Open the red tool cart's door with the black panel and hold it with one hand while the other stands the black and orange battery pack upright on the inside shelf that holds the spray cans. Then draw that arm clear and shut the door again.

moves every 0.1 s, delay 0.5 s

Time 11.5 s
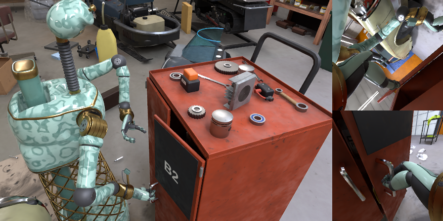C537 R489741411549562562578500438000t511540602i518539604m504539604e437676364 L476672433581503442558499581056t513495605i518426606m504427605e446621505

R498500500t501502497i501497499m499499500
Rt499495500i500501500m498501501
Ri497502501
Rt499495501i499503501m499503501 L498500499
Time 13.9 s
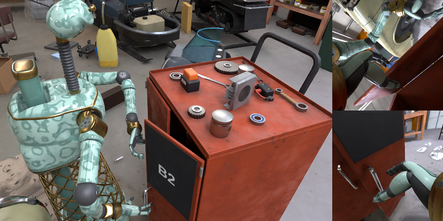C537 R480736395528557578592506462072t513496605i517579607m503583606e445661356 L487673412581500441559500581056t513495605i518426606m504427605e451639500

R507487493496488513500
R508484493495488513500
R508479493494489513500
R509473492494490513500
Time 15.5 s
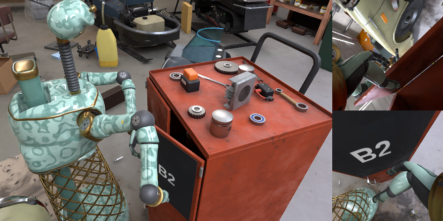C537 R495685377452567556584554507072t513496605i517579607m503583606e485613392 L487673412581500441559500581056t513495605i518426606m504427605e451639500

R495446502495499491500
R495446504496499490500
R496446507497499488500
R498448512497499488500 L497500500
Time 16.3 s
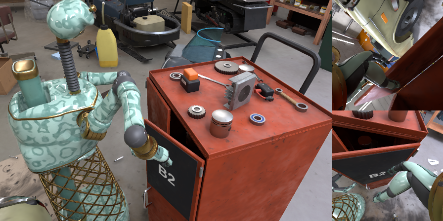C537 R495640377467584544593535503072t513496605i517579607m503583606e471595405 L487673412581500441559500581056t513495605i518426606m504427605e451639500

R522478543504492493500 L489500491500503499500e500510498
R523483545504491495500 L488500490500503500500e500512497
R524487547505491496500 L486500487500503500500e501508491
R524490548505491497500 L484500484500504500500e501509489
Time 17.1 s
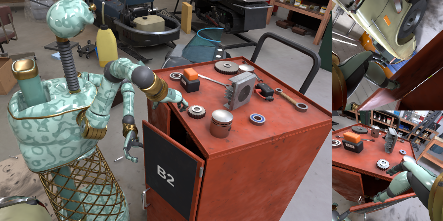C537 R509610408483589543598509520072t513496605i517579607m503583606e462591421 L481673405578500437563500578057t513496605i518426606m504427605e451645498

R520493549505494497500 L488499483500504499500e497515487
R519494549506496496500 L491499487e496515490
R516495547506498496500 L493499492500502500500e496514493
R513495541506499497500 L494500495e496513496
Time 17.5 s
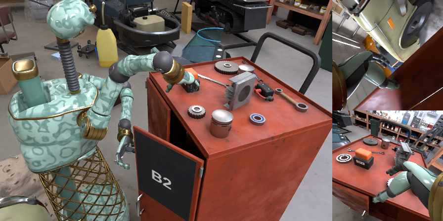C537 R518607426481587545595505530072t513496605i517579607m503583606e464593425 L475673397574500433567501574056t513496605i518426606m504427605e451650495

R509497530506500497500
R505498518
R501499508
R499500502
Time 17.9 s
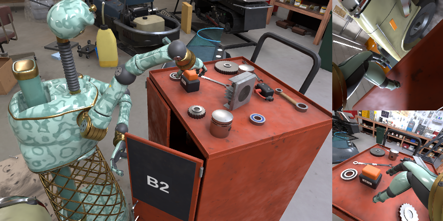C537 R526604448481586548593499537072t513496605i517579607m503583606e468596428 L472673390571500430570500571056t513495605i518426606m504427605e450656490

hold
hold
hold
hold
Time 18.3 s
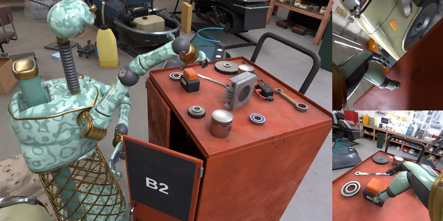C537 R530602459483583553593495537072t513496605i517579607m503583606e471599430 L471673389570500429571500570056t513495605i518426606m504427605e449659490

L496499501
hold
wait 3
Re498496493
hold
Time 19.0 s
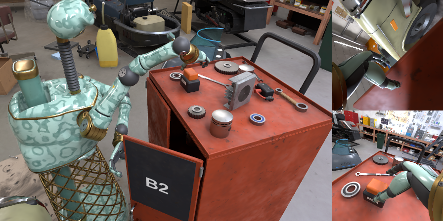C537 R530602459484583553593494537072t513496605i517579607m503583606e471599430 L471673389570500429571500570056t513495605i518426606m504427605e449659490

R497500500e498495490 L497499500
Re498495488
R497502501t500504500m500496500 Lt500496500i500504500m500505500
R498506503
R498511506m500496499 L498499500t500496500m500505500
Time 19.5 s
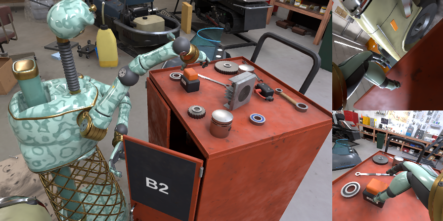C537 R530602459484583554593494537072t513496605i517579607m503583606e469597429 L471673389570500429571500570056t513495605i518426606m504427605e449659490

R498517508t500503499i500503498m500496499 Lt500496500i500504500m500505500
R497519508t500503500m500495500 Lt500496500i500504500m500505500
R497516507t500504500i501508498m500495500 Lt500496500i500504500m500505500
R497512506t500505500m500495500e497500503 Lt500496500i500505500m500505500
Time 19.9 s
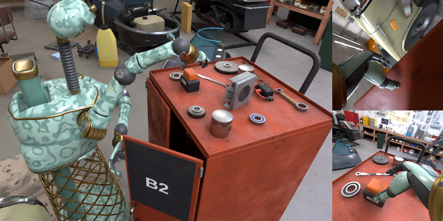C537 R530603459484583553593494537069t513498605i517579607m503581606e467595428 L471673389570500429571500570052t513493605i518428606m504429605e449658489

R497510505m500495500 Lt500496500i500505500m500505500
R497506503t500504500i500503499m500495500 Lt500496500i500506500m500505500
Rt500504500m500495500 Lt500496500i500506500m500505500
R498500501t500504500m500495500 Lt500495500i500506500m500505500
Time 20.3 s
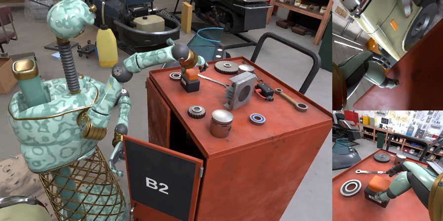C537 R529609462484583554593494537063t513502604i517579607m503577605e465596432 L471673389570500429571500570044t513489605i518432606m504434605e449659489

Rt499504500m500495500 Lt500495500i500506500m500505500
Rt499504500m500495500 Lt500495500i500507500m500505500
Rt500504500m500495500 Lt500495500i500507500m500505500
Rt500503500m500495500 Lt500494500i500507500m500505500
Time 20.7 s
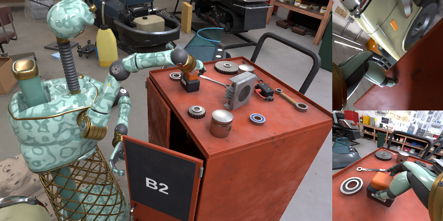C537 R529614464484583553593494537059t513507605i518587605m503570605e462595434 L471673389570500429571500570032t513485605i518439606m504441605e449659489

Rt500503500m500501500 Lt499494500i500507500m500505500
Rt500499500m500499500 Lt499494500i500507500m500505500
Rt501512498i500492502m500495499 Lt500498499i500502499m500506499
Rt502526493i499482503m500490497 Lt500496499i500505498m500501499
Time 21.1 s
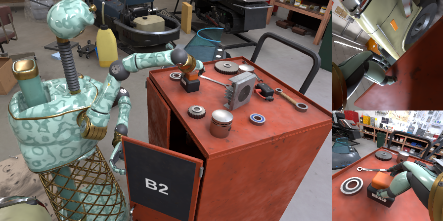C537 R529614464484583553593494537052t513511605i518586605m503565605e462595434 L471673389570500429571500570022t513480605i518445606m504446605e449659489

Rt503534488i499476502m500487495 Lt501482495i499513495m500503498
Rt503531489i499482500m501486495 Lt503469487i498519491m500507495
Rt502530489i500488499m501481494 Lt505462481i498525487m500511494
R498500500i500490499 Lt505464481
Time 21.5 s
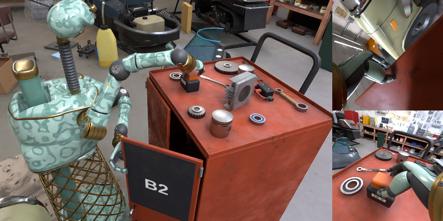C537 R529613464484583553593494537050t513513605i518586605m503564605e462595434 L471673389570500429571500570012t513476605i518452607m504452606e449659489

Rt502531488i500491499 Lm501511494
Rt501532487i500493499m501484495 Li498525486
Lt505466482m502512494
hold
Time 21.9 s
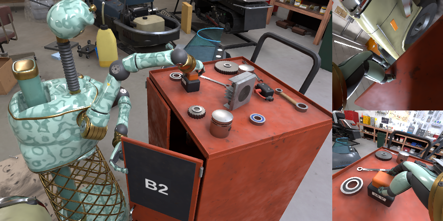C537 R529614464484583553593494537036t514518604i517569608m503564605e463595434 L471673389570500429571500570008t513474605i518454606m504453605e449659489

hold
hold
hold
hold
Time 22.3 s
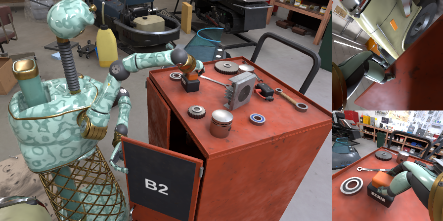C537 R529614464483583553593495537035t514517604i517567609m503563605e463595434 L471673389571500429571500571007t512473604i518454606m503453605e449658489

R498497500
R498493500
R497486499
R495482498
R494483496
R494485496
R496490497
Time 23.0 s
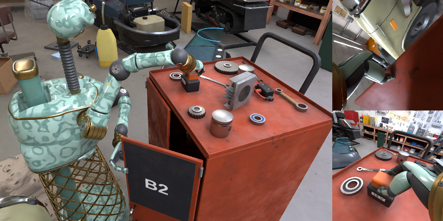C537 R529613464483583553593495537035t513517604i517567609m504563605e463595433 L471673389571500429571500571007t512473604i518454606m503453605e449658489

Rt501532488i500493499m500483495
hold
hold
hold
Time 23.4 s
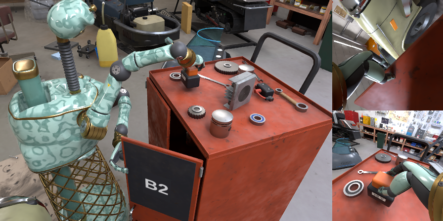C537 R528606463484583553593494537035t513517604i517567609m504563605e464595431 L471673389571500429571500571007t512473604i518454606m503453605e449658489

R497498496500501500500
R496495490501502500500
R494491482500504500500 L496499500
R493489474500506499500
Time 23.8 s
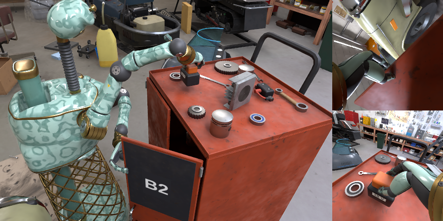C537 R527605463484583553593494537035t512517604i517567609m503563605e464594430 L471673389571500429571500571007t512473604i518454606m503453605e449658489

R490489466500508500500
R488489460500510500500
R487491457500511500500
R486495456499511500500e492495493
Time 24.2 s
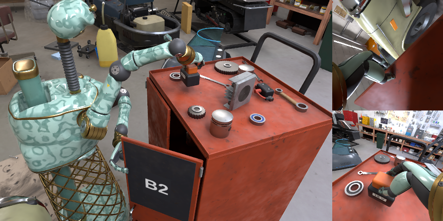C537 R527604460484583554593494535035t511517604i517567609m503564605e462593429 L471673389571500429571500571007t512473604i518454606m503453605e449658489

R485497456499510500500e496498497
R485498456499510500500e500500497
R485499457500511500500e501499495
R485500458500511500500e502499493
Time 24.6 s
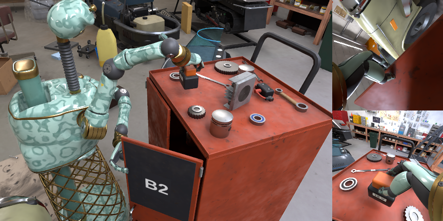C537 R524599444492582556597494522035t511517604i517567609m503564605e457589425 L471673389571500429571500571007t512473604i518454606m503453605e449658489

R486500463499509500500e504500492
R489500470499507500500
R492500479499505500500t504532488i500493499
R494499487499503501500
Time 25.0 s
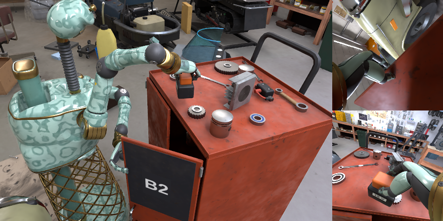C537 R519598424501582557600494506035t511517604i517567609m503564605e454588424 L471673389571500429571500571007t512473604i518454606m503453605e449658489

R496499494
R498499499500501500500
hold
R498499501
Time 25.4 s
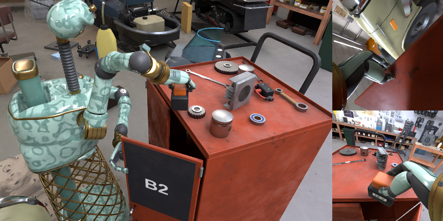C537 R515599409509582556600494493035t511517604i517567609m503564605e454588421 L471673389571500429571500571007t512473604i518454606m503453605e449658489

R497500500
R494502498499499501500
R490506497498499502500
R484514494497498503500
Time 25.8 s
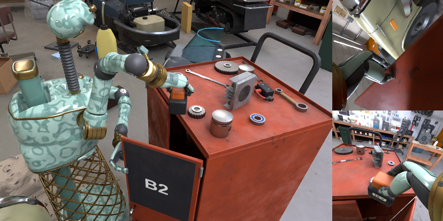C537 R514599407509583556599495491035t512517604i517567609m503564605e454588420 L471673389571500429571500571007t512473604i518454606m503453605e449658489

R479522493497496505500
R479532493498493505500
R481539495499491505500
R485543499500489504500
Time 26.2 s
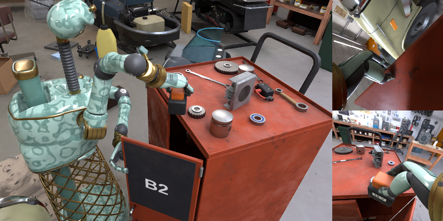C537 R513599407509583555600495492035t512517604i517567609m503564605e454588421 L471673389571500429571500571007t512473604i518454606m503453605e449658489

R487544503501487503500e514503497
R488540509501484501500e516504497
R489535514501482499500
R489529518500481498500
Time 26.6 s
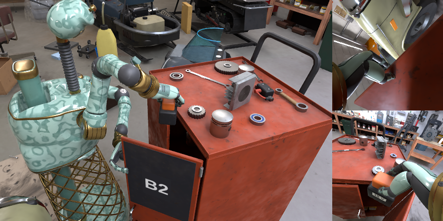C537 R506609403501585553600501498035t512517604i517567609m503563605e452587422 L471673389571500429571500571007t512473604i518454606m503453605e449658489

R489524519498481498500
R490523518495482499500
R492526516492483500500
R497532512489486502500
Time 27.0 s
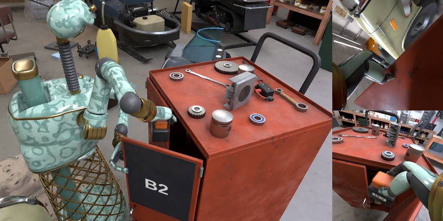C537 R500628405487584552598504518035t512517604i517567609m503563605e455588422 L471673389571500429571500571007t512473604i518454606m503453605e449658489

R505537508487489503500
R513539505488492502500
R519539504490495501500e525514501
R523538503492498499500
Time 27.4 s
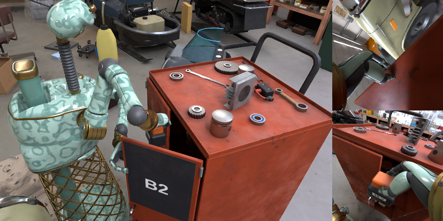C537 R495642413474587543588504547035t512517604i517567609m503564605e458590425 L471673389571500429571500571007t512473604i518454606m503453605e449658489

R525537502495500498500
R527536503498501497500 Lt504466482m502513493
R528535504501503495500
R529534505504505494500
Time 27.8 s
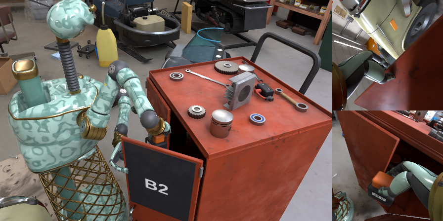C537 R497657416466591524580514558035t512517604i517567609m503564606e464594429 L471673389571500429571500571007t512473604i518454606m503453605e449658489

R528533506507507494500 Lm497510495
R526533508511509495500
R522533510513511497500t504532488i500494499
R516530511515512498500 Lm499511494
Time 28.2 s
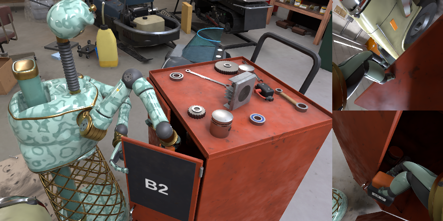C537 R510677417468593517579517558035t512517604i517567609m503564606e478604428 L471673389571500429571501571007t512473604i518454606m506453605e449658489

R512528512516512499500
R513531510514511500500
R516534507510511500500
R522534505504510498500
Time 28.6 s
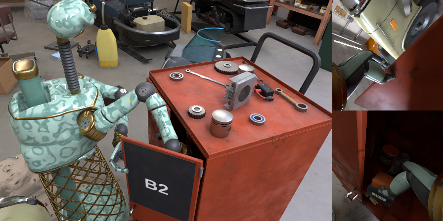C537 R521691421475592529585507552035t512517604i517567609m503564606e486612422 L471673389571500429571501571007t512473604i518454606m505453605e449658489

R526532503500509498500
R523527503499506498500
R517522503499504498500
R510516502
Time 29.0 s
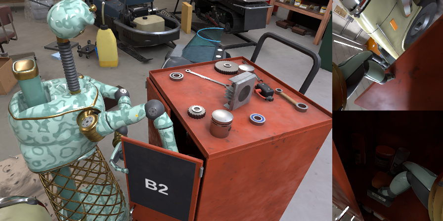C537 R527705426481584551592497538035t513517604i517567609m503563606e494626415 L471673389571500429571501571007t512473604i518454606m505453605e449658489

R506510502 Lt505466482
R503507502
R502505501
R500502500
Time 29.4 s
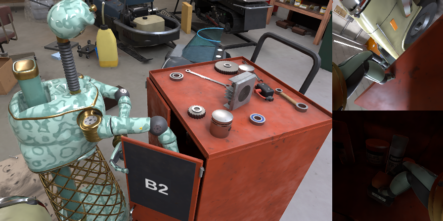C537 R538721428489583555596495526035t513517604i517567609m503563606e496644413 L471673389571500429571501571007t512473604i518454606m505453605e449658489

R499500500
hold
hold
R498501501t500525493i500496500m501488497
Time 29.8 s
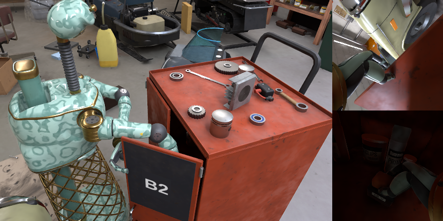C537 R541727429490583555597495525035t513517604i517567609m503563605e496650412 L471673389571500429571501571007t512473604i518454606m505453605e449658489

Rt500509498i500498500m500496499
Rt500499500i500501500m500501500
R498501500t500498500i500502500m500502500
Rt500498500m500504500
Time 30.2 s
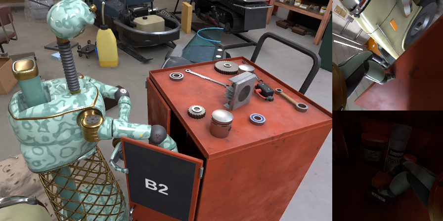C537 R542727429491583555597494525035t514517604i517567609m503563605e496650412 L471673389571500429571501571007t512473604i518454606m505453605e449658489

Rt499497500m500505500 Lt506466482m499512493
Rt499484499i500510499m500515500
Rt498484499i501515497m500517499
Rt499490500i501516497m500511500
Rt499498500i501512497m500502500
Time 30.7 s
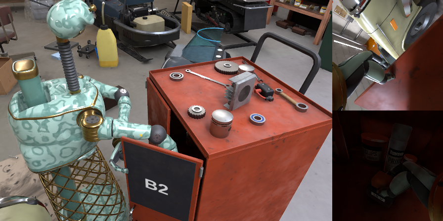C537 R542727430491583555597494525039t515514605i517568609m503564605e496650412 L471673389571500429571501571007t512473604i518454606m505453605e449659489

Rt499502501m500497501
Rt500502500i500503499
Ri500499500
Ri500498500
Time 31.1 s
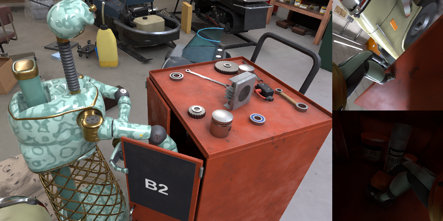C537 R542727429491583555597494525065t514500604i517578607m503579605e496650412 L471673389571500429571500571007t513473604i518454606m503453605e449658489

Ri500497500
Ri500497499
Ri500500498
hold
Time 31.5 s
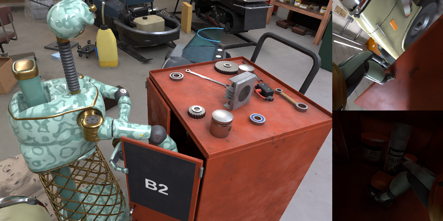C537 R542727429491583555597494525067t513501604i518584606m503577606e496650412 L471673389571500429571500571007t513473604i518454606m503453605e449658489

Ri500499499
hold
hold
hold
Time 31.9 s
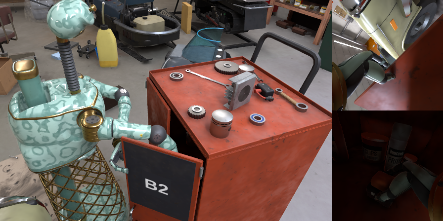C537 R542727429491583555597494525064t513501604i517578607m503577606e496650412 L471673389571500429571500571007t513473604i518454606m503453605e449658489

R499498500
R498493499
R497486497
R496480496
R494476495
R485474495503499501500
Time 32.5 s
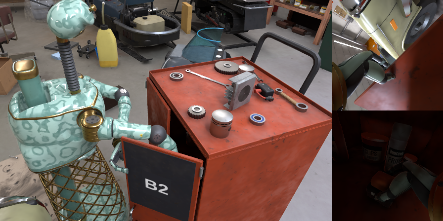C537 R542727429491583555597494525063t513501604i517577605m503577606e496650412 L471673389571500429571500571007t513473604i518454606m503453605e449658489

R476476497505497503500
R478482499504496503500
R484487500501497502500
R491493500500498501500
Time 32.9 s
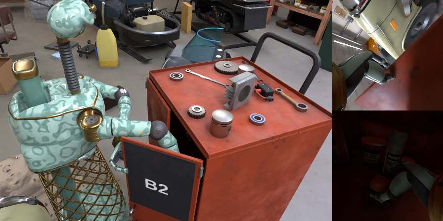C537 R541721428491583555597494525063t513501604i517577605m503577606e496645412 L471673389571500429571500571007t513473604i518454606m503453605e449658489

hold
hold
R494495501500498501500
R489489501498496501500
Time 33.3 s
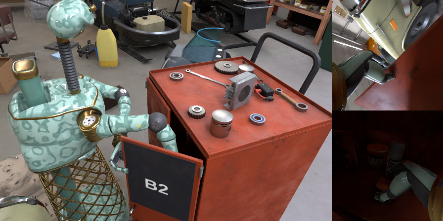C537 R533712426486580559596496528063t513501604i517577605m503577606e496634411 L471673389571500429571500571007t513473604i518454606m503453605e449658489

R483481500495492502500
R477476500493489503500
R475473499491487504500
R475471496489487504500
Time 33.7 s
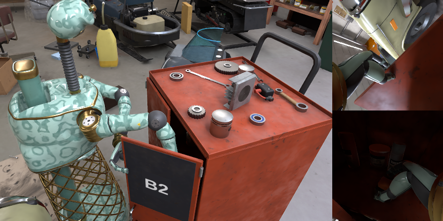C537 R531710426484580558595497530063t513501604i517577605m503577606e496632411 L471673389571500429571500571007t513473604i518454606m503453605e449658489

R474470494488487504500
R474468492487488504500
R474464489487489503500
R473460487489491503500
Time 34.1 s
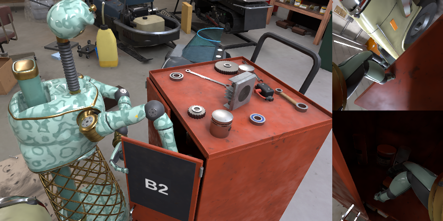C537 R523702426475583549591503542063t513501604i517577605m503577606e493624415 L471673389571500429571500571007t513473604i518454606m503453605e449658489

R473458488491494502500
R474457489493496501500
R476456490497499500500
R478454492502502499500
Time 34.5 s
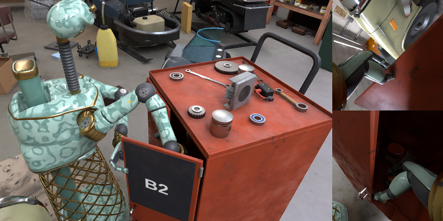C537 R512688422464589527581516556063t513501604i517577605m503577606e485611423 L471673389571500429571500571007t513473604i518454606m503453605e449658489

R480453493506505497500
R483454493509508497500
R489458492511511498500
R495462490510514499500
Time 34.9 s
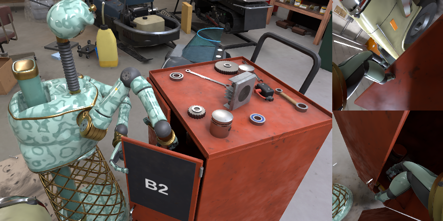C537 R501670416461591513577524559063t513501604i517577605m503577606e473600429 L471673389571500429571500571007t513473604i518454606m503453605e449659489

R500465488507516500500
R502466488505517502500
R505464490503517502500
R509462493501517502500
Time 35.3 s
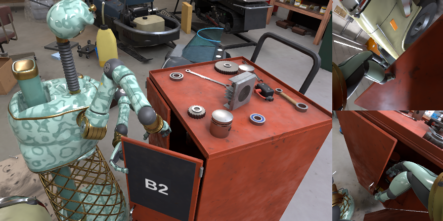C537 R494648412468590529585514552063t513501604i517577605m503577606e458590426 L471673389571500429571500571007t513473604i518454606m503453605e449659489

R512461497500515500500
R514463500500512498500
R512471501500508496500
R507482501500504496500
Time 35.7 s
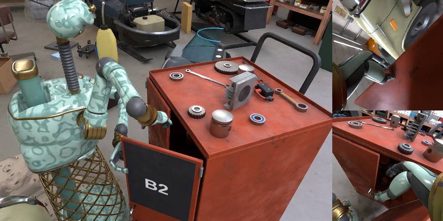C537 R495632407475587543595512530063t513501604i517577605m503577606e454588424 L471673389571500429571500571007t513473604i518454606m503453605e449659489

R503491501500502498500
hold
hold
hold
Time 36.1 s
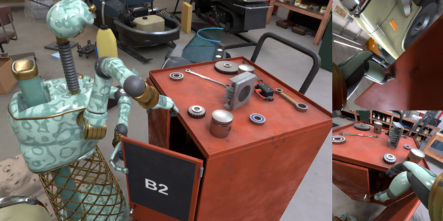C537 R501618406484587546598511513063t513501604i517577605m503577606e454588425 L471673389571500429571500571007t513473604i518454606m503453605e449659489

L497499503500500500500t503481494i499513495m500506497
L499500506500498500500t499500500i500501500m500501500
L501501510501496501500t500501500i500499500m500499500
L504502513501494501500t500502500i500497500m500497500
L507503518501492501500t501502499i500496499m500496499
